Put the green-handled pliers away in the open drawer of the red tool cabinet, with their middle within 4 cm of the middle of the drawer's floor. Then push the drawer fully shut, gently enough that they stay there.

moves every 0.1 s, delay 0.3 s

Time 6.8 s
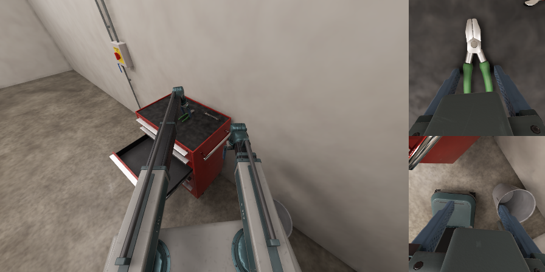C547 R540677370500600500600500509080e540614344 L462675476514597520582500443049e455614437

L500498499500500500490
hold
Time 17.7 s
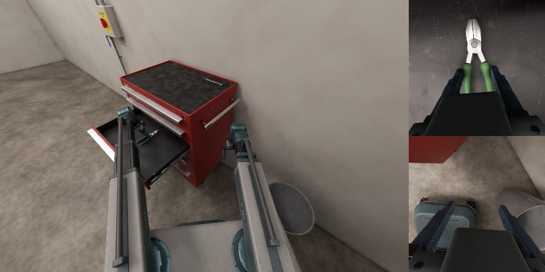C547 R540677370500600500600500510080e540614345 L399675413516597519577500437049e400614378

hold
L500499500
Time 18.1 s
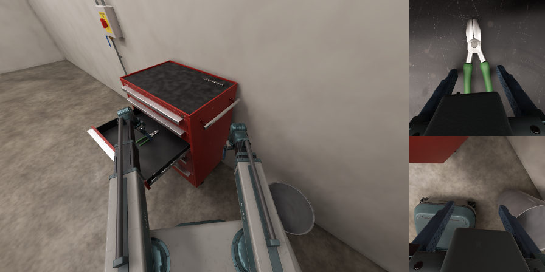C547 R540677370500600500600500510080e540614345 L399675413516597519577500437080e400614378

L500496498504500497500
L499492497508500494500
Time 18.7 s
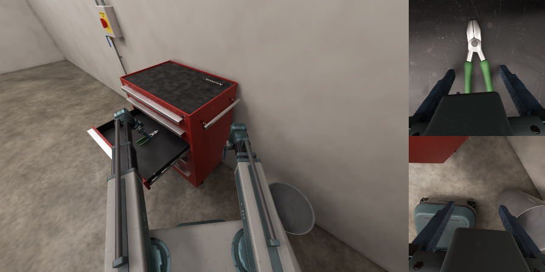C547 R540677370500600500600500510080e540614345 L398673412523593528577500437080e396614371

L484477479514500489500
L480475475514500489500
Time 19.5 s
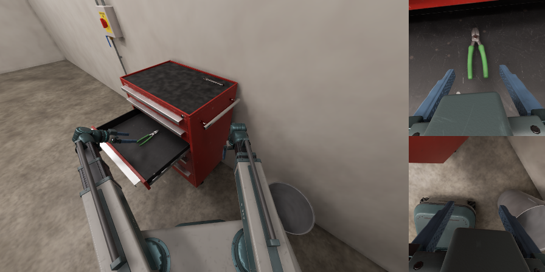C547 R540677370500600500600500510080e540614345 L381655391548564560578500437080e369614336

L469497462501500499500
L469498461
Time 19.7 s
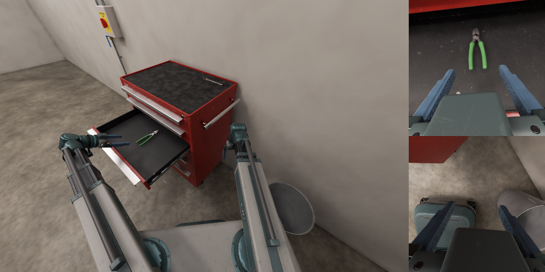C547 R540677370500600500600500510080e540614345 L374652382550560562578500437080e363614327

L469500461499500501500
L471504463497500502500
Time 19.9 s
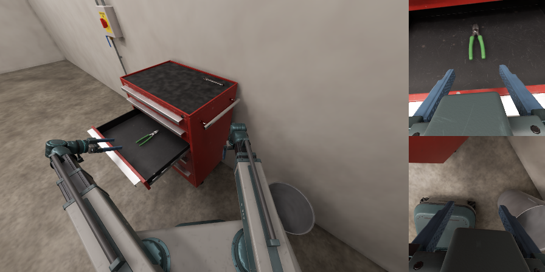C547 R540677370500600500600500510080e540614345 L367651374550559563578500437080e357614320

L479514473493500506500
L489522486489500509500
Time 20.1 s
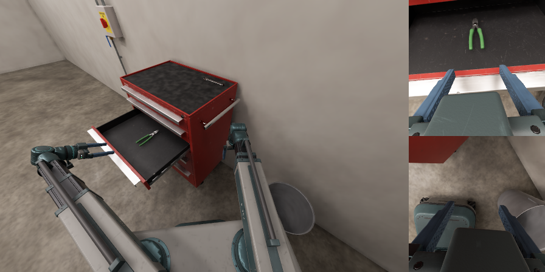C547 R540677370500600500600500510080e540614345 L360651365550559563578501437080e351614313

L498522496488500509500
R501499500 L502517502491500508500
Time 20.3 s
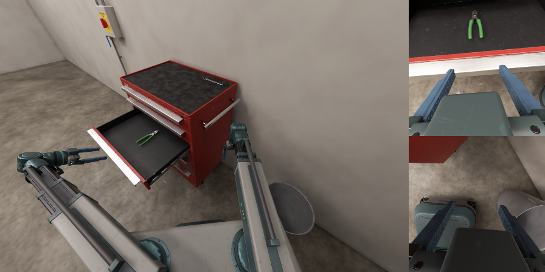C547 R540677370500600500600500510080e540614345 L355654359548564560578501437080e348614309

L502509502495500505500
hold
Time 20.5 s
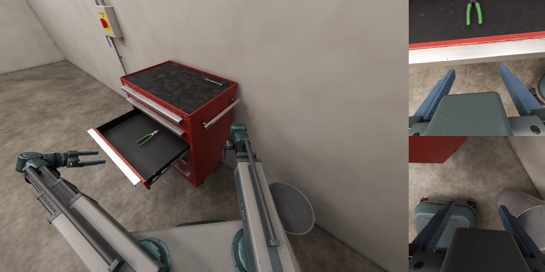C547 R540677370500600500600500510080e540614345 L354659358543572554578500437080e350614311

hold
hold
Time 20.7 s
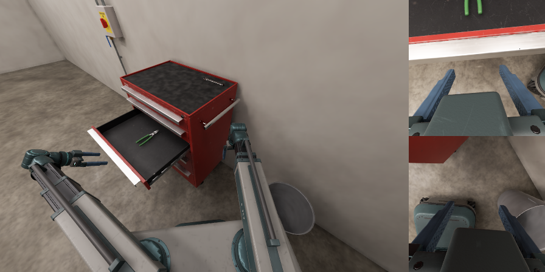C547 R540677370500600500600500510080e540614345 L355662358540576551578500437080e351614313

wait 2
L501499500
hold
L501498500
hold
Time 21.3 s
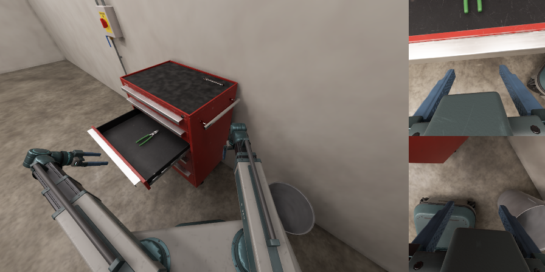C547 R540677370500600500600500510080e540614345 L355662358540576551578501437080e352614314

hold
L504499504
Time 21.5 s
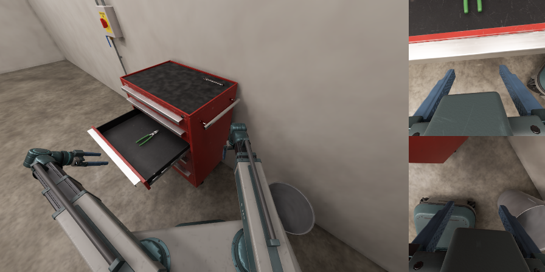C547 R540677370500600500600500509080e540614345 L355662359540576551578501437080e352614314

L507499509499501500500
L509499511
L511498512
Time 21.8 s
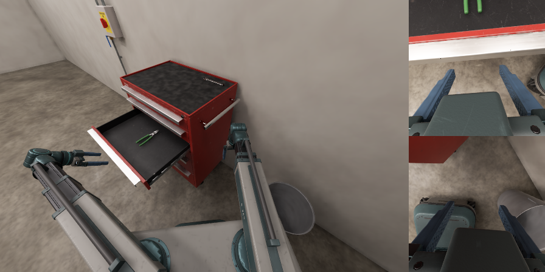C547 R540677370500600500600500509080e540614345 L356662360540576551578501437080e352614314

L513498514
L518498519
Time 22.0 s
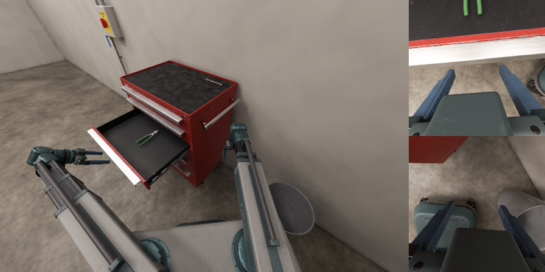C547 R540677370500600500600500510080e540614345 L357662362541577550577500436080e353614317

L523498526
R500499500 L526498530
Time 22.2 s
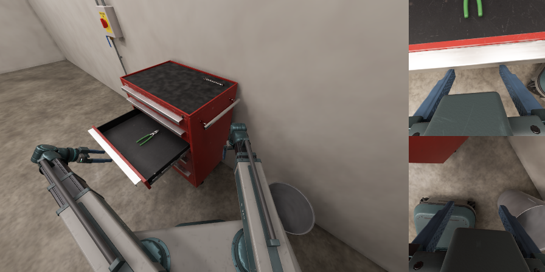C547 R540677370500600500600500510080e540614345 L360662365541577550577500437080e355614319

L530498535
L533498539
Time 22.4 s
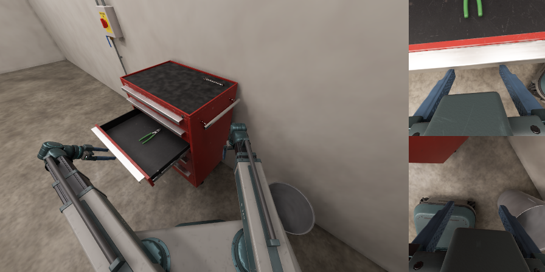C547 R540677370500600500600500509080e540614345 L364662370541577550577500437080e359614324

L535498541
L535498541
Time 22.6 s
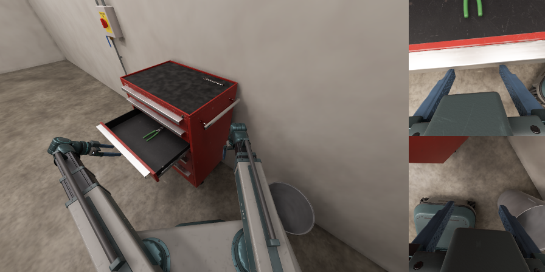C547 R540677370500600500600500509080e540614345 L370662377541577550577500437080e364614330

L534498540
R501499499 L534497540
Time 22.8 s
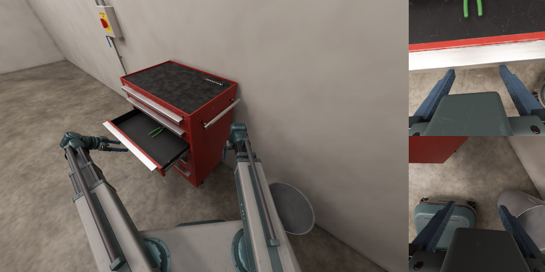C547 R540677370500600500600500509080e540614345 L377662386540577550577500437080e370614337

L534497539
L533497539
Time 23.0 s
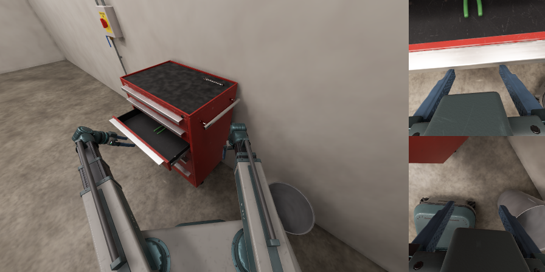C547 R540677370500600500600500509080e540614345 L384662395541577549577500437080e376614345

L530498535
R500499500 L526498531
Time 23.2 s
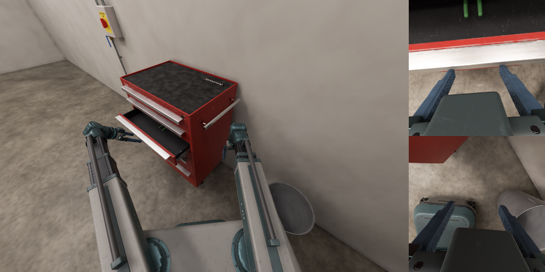C547 R540677370500600500600500510080e540614345 L392662404541577550577500437080e382614352

L521498525
L518497520
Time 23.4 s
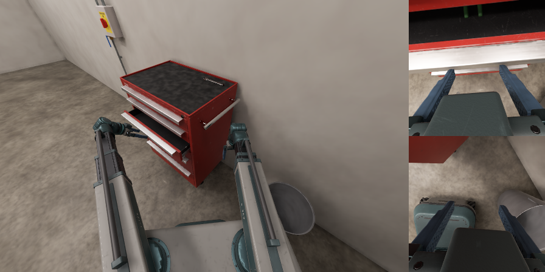C547 R540677370500600500600500510080e540614345 L398662412541577549577500437080e387614359

L514497515
L511497512
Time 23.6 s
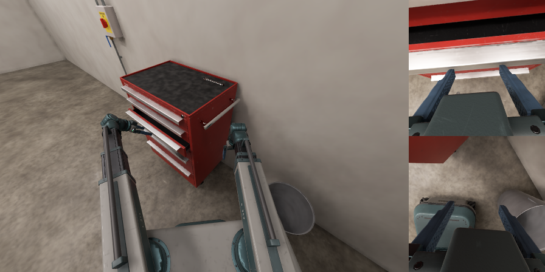C547 R540677370500600500600500509080e540614345 L403662418541577549577500437080e390614365

L508497509
L505498505
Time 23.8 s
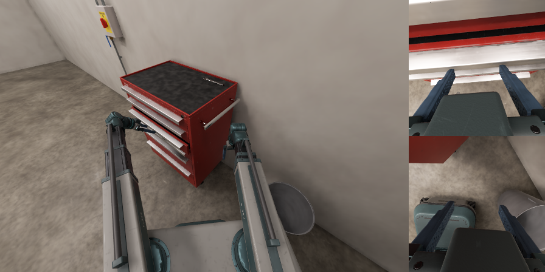C547 R540677370500600500600500509080e540614345 L406662421541577550577500437080e393614368

L502498502
hold
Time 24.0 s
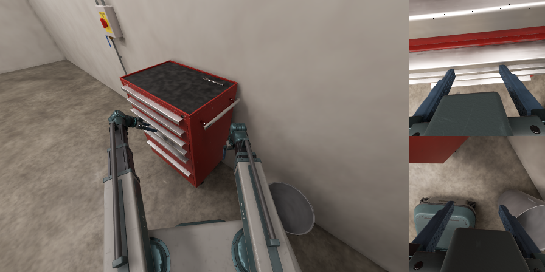C547 R540677370500600500600500510080e540614345 L408662424541577550577500437080e394614370

hold
hold
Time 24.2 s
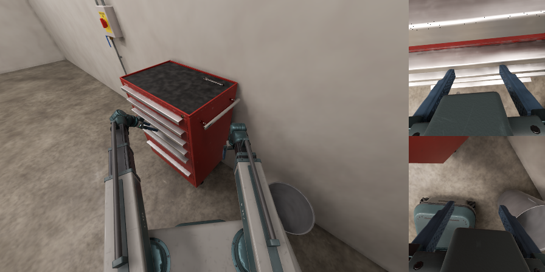C547 R540677370500600500600500510080e540614345 L408662424541577550577500437080e395614371

hold
L500498499
L500498498
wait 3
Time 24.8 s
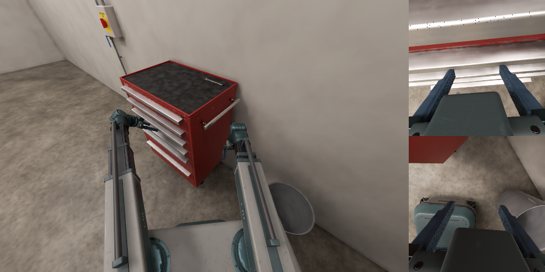C547 R540677370500600500600500510080e540614345 L408662424541577550577500437080e395614370

L493498490
L484498480
L477498472
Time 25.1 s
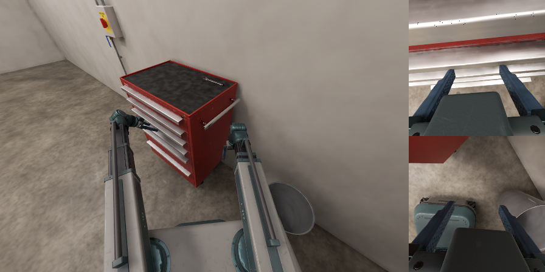C547 R540677370500600500600500510080e540614345 L408662424541577550577500437080e395614370

L475498469500499500500
L477498471
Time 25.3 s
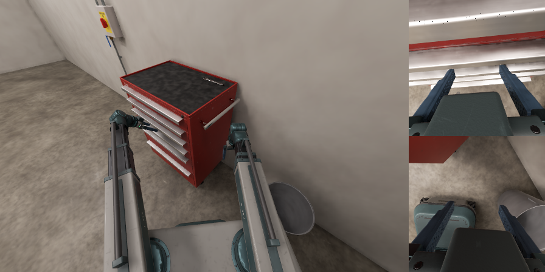C547 R540677370500600500600500510080e540614345 L406662421541577550577500437080e392614366

L482498477500500500500
L490498487
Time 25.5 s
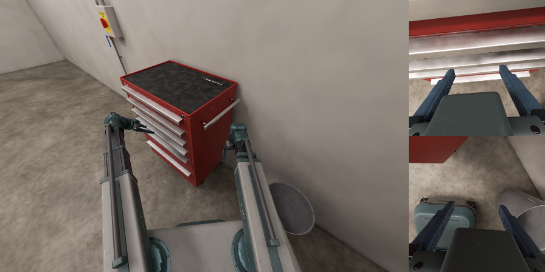C547 R540677370500600500600500509080e540614345 L401662415541576550577500437080e388614360

hold
hold
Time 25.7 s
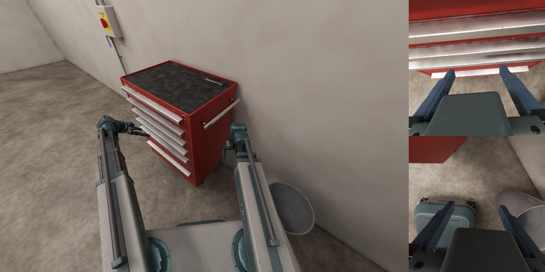C547 R540677370500600500600500509080e540614345 L396662409541576550578500437080e384614356

hold
hold
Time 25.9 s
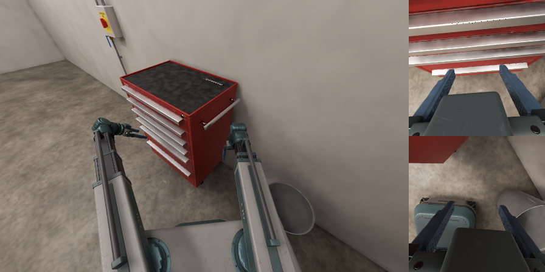C547 R540677370500600500600500509080e540614345 L394662407541576550578500437080e383614355

hold
hold
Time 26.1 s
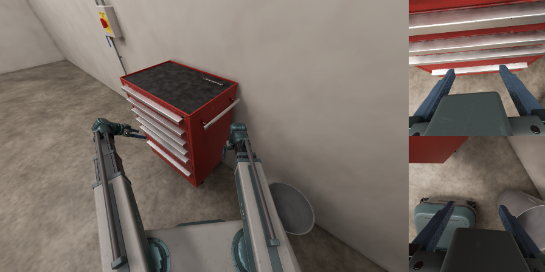C547 R540677370500600500600500510080e540614345 L394662407541576550578500437080e383614355

hold
hold
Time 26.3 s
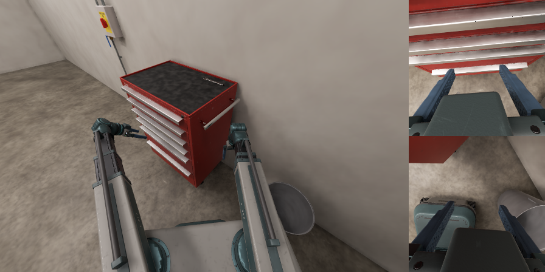C547 R540677370500600500600500510080e540614345 L394662407541576550578500437080e383614355

hold
hold
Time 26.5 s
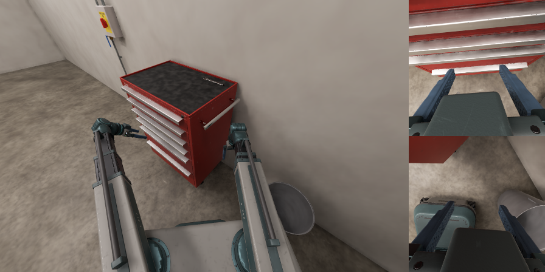C547 R540677370500600500600500510080e540614345 L394662407541576550578500437080e383614355

hold
hold
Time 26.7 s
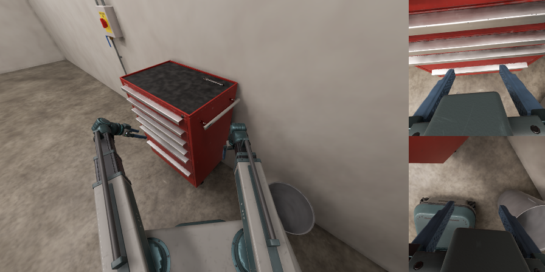C547 R540677370500600500600500510080e540614345 L394662407541576550578500437080e383614355

done
